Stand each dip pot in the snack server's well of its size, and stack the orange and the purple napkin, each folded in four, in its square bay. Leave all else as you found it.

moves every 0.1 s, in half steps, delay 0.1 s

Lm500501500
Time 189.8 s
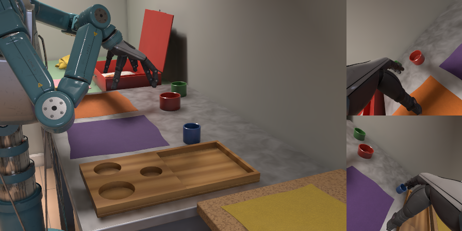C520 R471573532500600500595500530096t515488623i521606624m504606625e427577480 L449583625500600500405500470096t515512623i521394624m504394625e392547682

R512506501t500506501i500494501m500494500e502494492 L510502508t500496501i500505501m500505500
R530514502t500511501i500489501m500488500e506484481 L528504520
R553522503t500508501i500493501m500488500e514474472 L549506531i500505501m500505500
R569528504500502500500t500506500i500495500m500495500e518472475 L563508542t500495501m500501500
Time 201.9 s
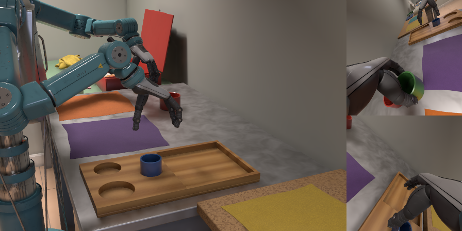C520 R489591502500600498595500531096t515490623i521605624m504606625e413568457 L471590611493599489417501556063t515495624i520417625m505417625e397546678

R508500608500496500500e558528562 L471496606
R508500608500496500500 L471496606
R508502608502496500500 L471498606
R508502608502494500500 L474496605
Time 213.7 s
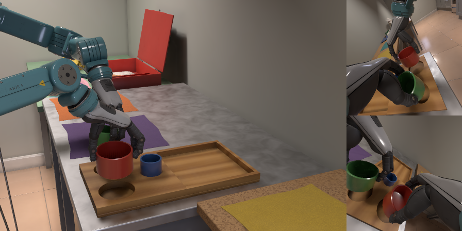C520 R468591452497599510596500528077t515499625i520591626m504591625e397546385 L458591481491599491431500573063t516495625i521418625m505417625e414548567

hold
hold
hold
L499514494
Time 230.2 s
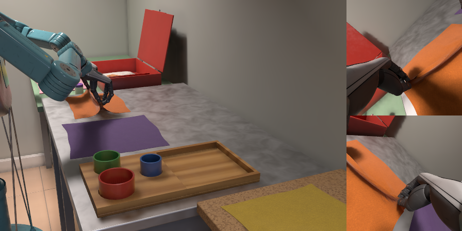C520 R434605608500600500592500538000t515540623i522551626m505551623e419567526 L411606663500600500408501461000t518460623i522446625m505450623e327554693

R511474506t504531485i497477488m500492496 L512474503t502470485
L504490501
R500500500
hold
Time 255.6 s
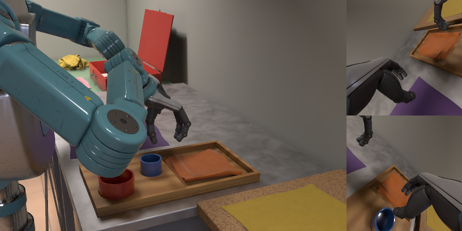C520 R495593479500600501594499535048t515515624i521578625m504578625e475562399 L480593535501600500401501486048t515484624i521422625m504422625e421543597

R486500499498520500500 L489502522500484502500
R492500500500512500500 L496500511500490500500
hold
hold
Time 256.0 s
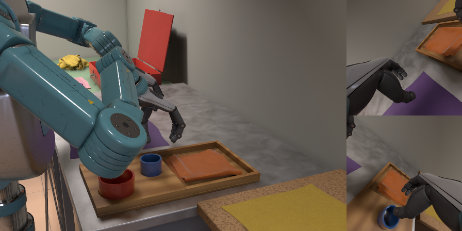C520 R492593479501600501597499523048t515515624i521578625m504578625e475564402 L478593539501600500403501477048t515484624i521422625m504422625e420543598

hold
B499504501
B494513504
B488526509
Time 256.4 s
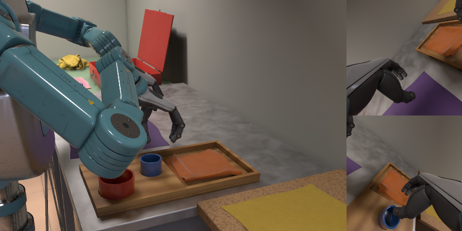C520 R491594481500600501597499524048t515515624i521578625m504578625e474564405 L477593540500600500403500477048t515484624i521422625m504422625e417543600

B483539513
L495500505 B480548516
B478552517
B477552518
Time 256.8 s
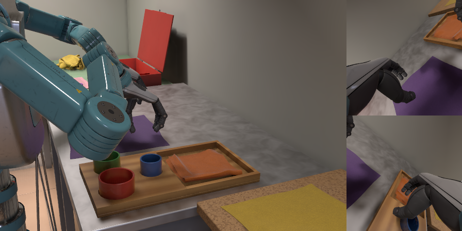C520 R476593503500600500596499528048t515515624i521578625m504578625e463564425 L459593562501600500404501472048t515484624i521422625m504422625e397543618

B479548517
B482540514
R502502498 B487530510
B493517506
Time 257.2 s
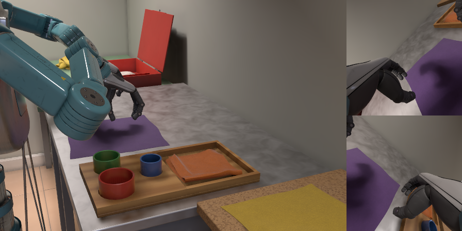C520 R461593523501600500595499532048t515515624i521578625m504578625e452564444 L442593581501600500405501468048t515484624i521422625m504422625e378543634

hold
hold
L503500497
hold
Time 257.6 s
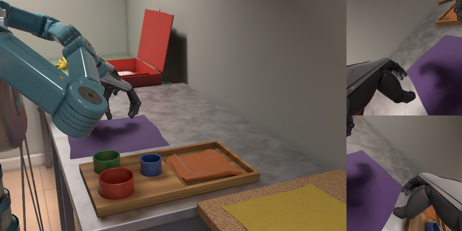C520 R461594524501600501595499533048t515515624i521578625m504578625e451564445 L441593581501600500405501468048t515484624i521422625m504422625e377543635

hold
hold
hold
R498522500 L498522500
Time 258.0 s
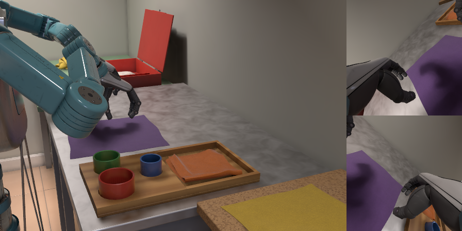C520 R461594524501600501595499533048t515515624i521578625m504578625e451564446 L441593581501600500405501467048t515484624i521422625m504422625e377543635

R496546499 L498548500
R497566497 L498566498
R497574497500502500500 L498574498500502500500
R496574499 L498574498
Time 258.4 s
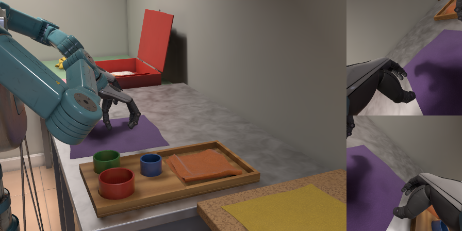C520 R460606523500600500595500532048t515515624i521578625m504578625e447568443 L441606581500600500405500468048t515484624i521422625m504422625e375549633

R498568500e483516492 L498570500e496524489
R498554500e489508494 L498554500
R500538500 L500536500500500500500
R500518500 L500518500
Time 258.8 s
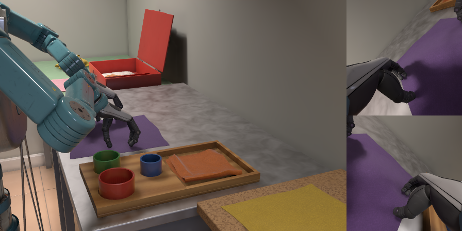C520 R460618524501600501595499532049t514515624i521578625m504578625e444571442 L441618581500600500405500468048t515485624i521422625m504422625e374554631

L500506500
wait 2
Rt501505500i500495500m500495500 Lt500495500i500505500m500504500
hold
Ri500495500 Lm500504500
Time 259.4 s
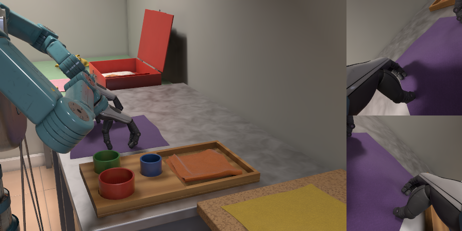C520 R460618524500600501595499532045t515516624i521576625m504576625e444571442 L440618581500600500405500468045t515484624i521424625m504424625e374554631

Rt500505500i500495500m500495500 L500506502t500495500i500505500m500504500
Ri500495500 Lm500504500
Rt500504500i500495500m500496500 Lt501495500i500504500m500504500
Rt500504500i500495500m500496500 Lt501495500i500505500m500504500
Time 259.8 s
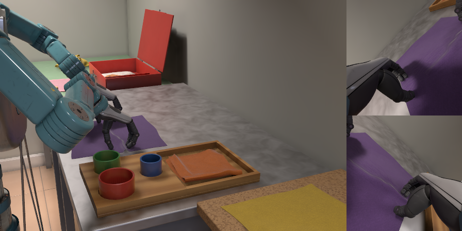C520 R460618524500600501595500532035t515520624i521569625m504570625e444571442 L440618581500600500405500468037t514481624i521430625m504429625e374554631

Rt500504500i500495500m500496500 Lt501495500m500504500
Rt500505500i500495500m500496500 Lt501495500i500505500m500504500
Rt500505500i500495500m500496500 Lt500494500i500505500m500504501
Rt500505500i500495500m500496500 Li500505500m500504501
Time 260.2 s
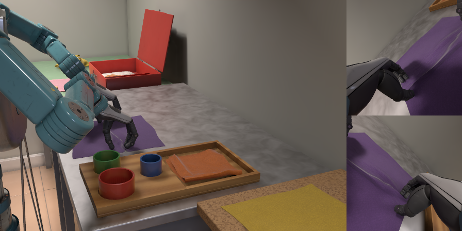C520 R460618524500600501595499532027t515523624i521564625m504566625e444571442 L440618581500600500405500468030t515479625i521435625m504433625e374554631

Rt500505500i500495500m500496500 Lt500494500i500505500m500505500
Rt500505500i500495500m500496500 Lt501494500i500505500m500505500
Rt500505500i500496500m500495500 Lt501493500i500505500m500505500
Rt500506500m500495500 Lt501492499i500504500m500505500
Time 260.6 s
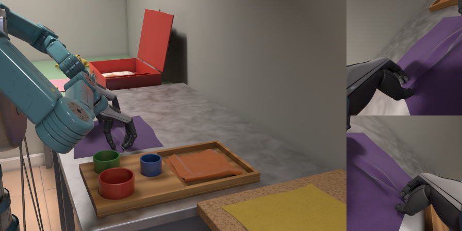C520 R460618524500600501595499532017t515527624i521558626m504561625e444571442 L440618581500600500405500468021t514475625i521440625m504439625e374554631

Rt500506500 Lt501492499m500504500
Rt500506500 Lt500492499
Rt500506500
Rt501502499i500498499 Lt500495500
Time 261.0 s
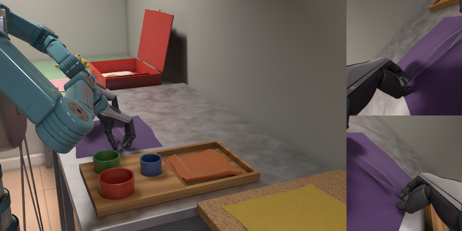C520 R460618524500600501595499532009t515533625i521557626m504557625e444571442 L440618581500600500405500468009t515467624i521444625m504444625e374554631

Rt502513496i500491497m500496499 Lt500495500
Rt503522491i499484494m500492497 Lt501489497i500507498m500504499
Rt502523491i499485494m500492497 Lt502479492i499515495m500508497
Rt502518493i499488495 Lt502479491i499515494m500508496
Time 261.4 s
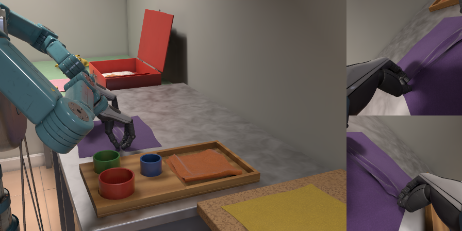C520 R460618524501600501595499532000t516539623i521552624m504552624e444571442 L440618581500600500405500468000t515462624i521447625m504446625e374554631

R500502498t501516494i499489496m500497499 L500502500t501486494i499510496m500504498
R500500498t501513496i499491497m500498499 Lt501490497i500507498m501502500
Rt501509497i500493498 L500500502t501493498i500505498m501500501
R504492501t502518493i500487495m500495498 L503490503t502485495i499510496m501503499
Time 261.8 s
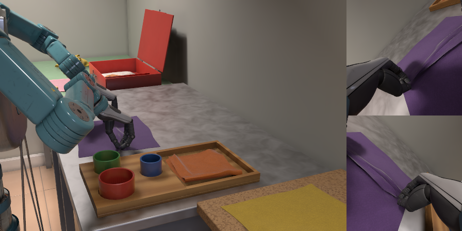C520 R460618524501600501595499532000t515539623i520552625m504552624e444571442 L440618581500600500405500468000t516462624i521448625m505449624e374554631

R509476504t503528486i499480490m501492496 L510476502t503473488i498518492m500508496
R516458510t504530486i498479490m501491496 L520458504t503470485i498520490m500509495
R524444513t504529486 L525444505i498521489
R526442514i498480490 L528440504t504469485i498521489m501508496
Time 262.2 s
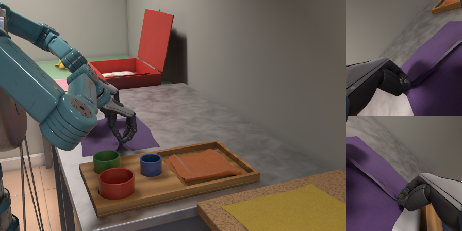C520 R463610525500600500595499532000t515540623i521551625m505551624e447569444 L444610582500600500405500468000t516461623i521448625m504451623e376550632

R522446511t504530485i498479489m500491496 L524448503
R515462507 L518464502
R507484504 L508482502i498522489
Ri498478489m501491495
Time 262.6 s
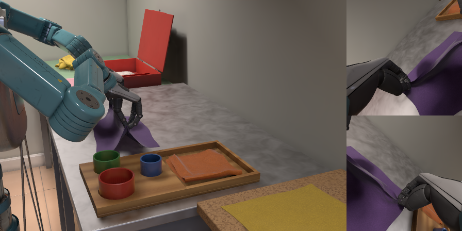C520 R467602527500600500595500532000t515540623i521551625m504550624e449566446 L448602583500600500405500468000t515460624i521448625m505451624e379547632

hold
Lm500509496
Rt504531484m501490495
Lm500509495
R500500498 Lt504469484i498523489
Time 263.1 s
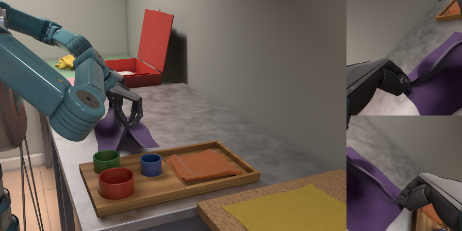C520 R467602527500600500595499532000t515540623i521550625m502549624e449566446 L448602583500600500405500468000t516461624i521448625m506451624e379547633

hold
Ri498479489
R500502500
Lt504468484
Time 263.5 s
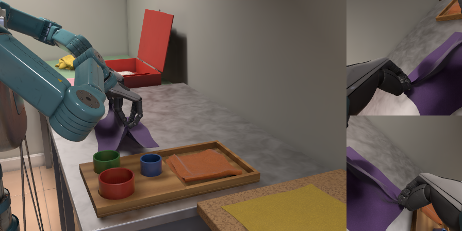C520 R467602527500600500595499532000t514540623i521549625m502549624e449566446 L448602583500600500405500468000t516461624i521449626m507451624e379547633

hold
hold
R515484505e513486505 L515486505
R530468511 L530470511e518476502
R544456514 L544456515
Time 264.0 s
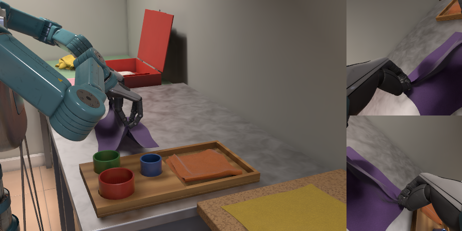C520 R469600527501600500595499532000t514540623i521549625m502549624e452564447 L450600583500600500405500468000t516461624i521449626m507451624e380545633

R552452517 L552450517
R559450521 L559450519
R565454522 L567456522
R571464523 L573462524
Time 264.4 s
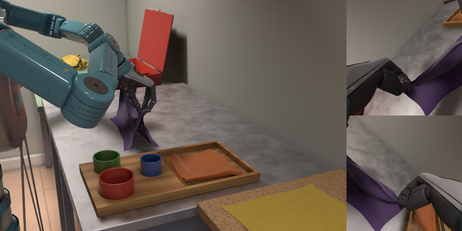C520 R480590531500600500595500532000t514540623i521549625m502549624e456558452 L461590587500600500405500468000t516461624i521449626m507451624e387539631

R575472524 L573470524
R577478525 L574478526e538480477
R574482526 L576484526
R569484523 L569486523
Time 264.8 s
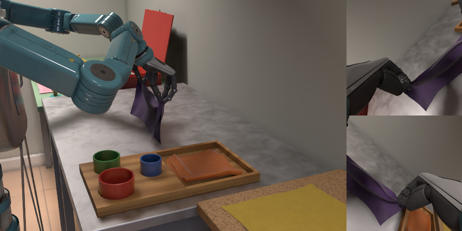C520 R496584537500600500595500532000t514540623i521549625m502549624e460552459 L478584593500600500405500468000t516461624i521449626m507451624e395535626

R561488519e512474529 L559488519
R546492516 L546490516
R529494510 L530494511
R504502501 L504504501
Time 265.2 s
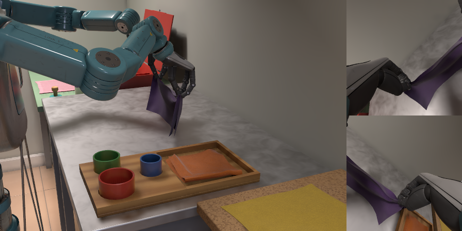C520 R508582541500600500595500532000t514540623i521549625m502549624e461548465 L489582597500600500405500468000t516461624i521449626m507451624e400534621

R481514492 L479514493
R458524485 L458522487
R445528482 L445528482
R437530478 L437530478e466514525
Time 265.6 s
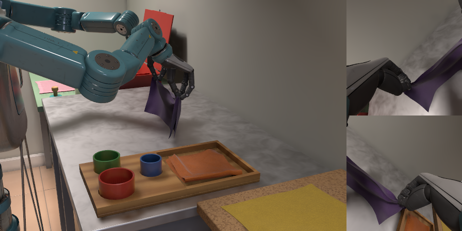C520 R503585539501600500595499532000t514540623i521549625m502549624e460552460 L484585595501600500405501468000t516461624i521449626m507451624e396537625

R433530478 L433528478e466510523
R431528477 L431528477
R431528477 L431528477
R433530478 L433532478
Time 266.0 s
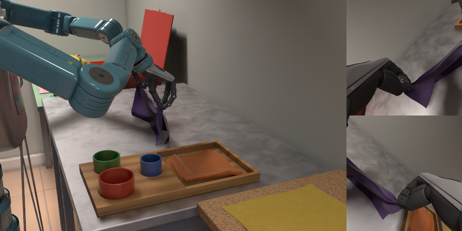C520 R488591534501600501595499532000t514540623i521549625m502549624e456558453 L469591590501600500405501468000t516461624i521449626m507451624e388540630

R433534478e485522474 L435534478
R435538478 L435538480
R439540479 L437540480
R441544479 L439544481e474518507
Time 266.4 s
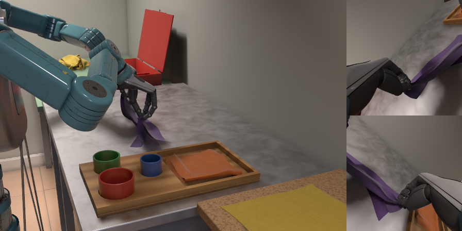C520 R474599529501600501595499532000t514540623i521549625m502549624e452564447 L455599585501600500405501468000t516461624i521449626m507451624e381546632

R441546479 L443546482
R445546480 L445546482
R449544481t505531485m503491496 L446544484i498522489
R458538485t503519491i499490495m502499498 L456536486t502480491i499510495m498501498
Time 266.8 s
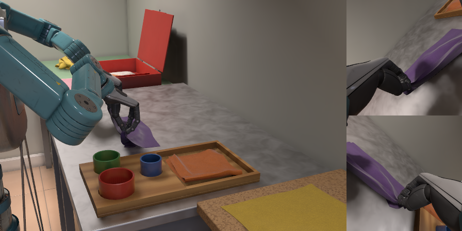C520 R462608525501600501595499532000t514540623i521549625m502549624e446570443 L443608581501600500405501468000t516461624i521449626m507451624e375551633

R468528489t501494499i500513501m501516501 L467528491t500503499i500489501m497483503
R477514491t500477501i500524501m500521501 L479514493t499520500i500477500m499477501
R483504492t501473502i499523500m500525501e499498496 L483504494t499525501i500475500m498475501
R485498495t500479501i500519499 L485500495m499485499
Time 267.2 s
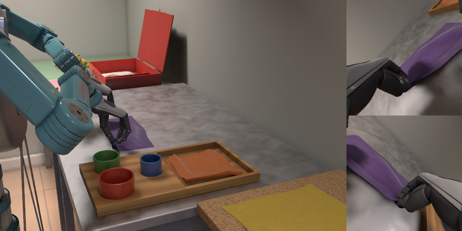C520 R455613522501600501595499532021t515529624i521565626m504566625e443572441 L436613579501600500405501468020t515470624i521435626m505434626e372553633

R487498495t500492500i500509500m500508500 L487498495t500509501m499492500
R485500495i500504500 L487498495t500502500i500498500
R487496495 L487498495
R492490498 L493494496
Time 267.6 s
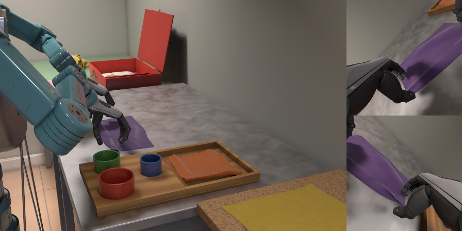C520 R452613521500600500595499532047t515516624i521578625m504577625e443572441 L433613578500600500405500468047t515484624i521422626m504423625e371554633

R500484502 L498488500
R503478503500494500500 L502480500500506500500
R503474503500486500500 L504478501500514500500
R505472503500480500500 L506476501500520500500e499470514
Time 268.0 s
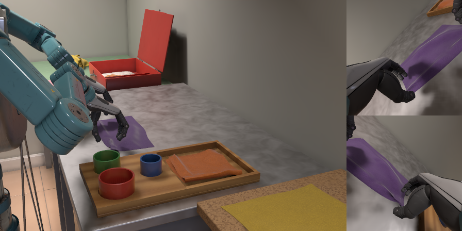C520 R452608521501600500593499536047t515516624i521578625m504577625e444570441 L433609578500600500404500473046t515483624i521422626m504423625e371551634

R507468508500474500500 L506474499500524500500
R510466512500472500500 L507472495500528500500
R510466519500470500500 L508470491500530500500
R513470527500468500500 L509470486500532500500
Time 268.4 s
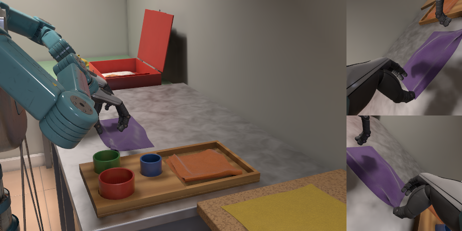C520 R454601524501600500584499555047t515516624i521578625m504577625e448565439 L434603577501600500400501493046t515483624i521422626m504423625e370545637

R515474534500468500500 L512472480500534500500
R516482538500466500500 L516476475500534500500
R518490541500464500500 L517482469500536500500
R517496543500462502500e521476517 L516488465500538500500
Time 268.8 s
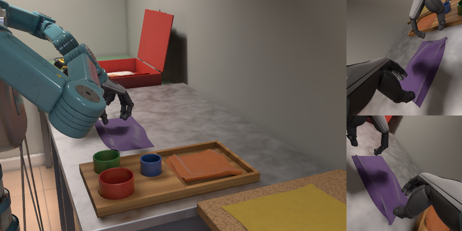C520 R457597532501600500567500574047t515516624i521578625m504577625e453560442 L437598572501600500402501519046t515483624i521422626m504423625e373541638

R515498544500462502500e521476519 L514494464500538500500
R515498544502464500500 L516498465498536500500
R515500544502464500500 L516500463498536502500
R516500542500462500500 L514500464500538500500
